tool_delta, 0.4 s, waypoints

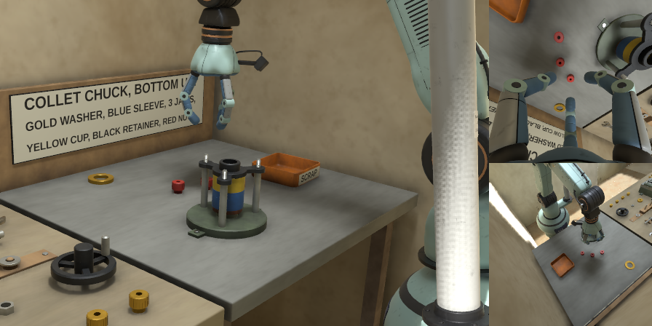R -47 275 1202, 0 100 0, -48 -1 -88, 50, tips 0 -33 146, 29 16 146, -29 16 146. Base. Camera 434, 2 29 96, 100 -6 0

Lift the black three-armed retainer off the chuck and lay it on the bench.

R595602499500501462501t500500500i500500500m500500500 B500500500
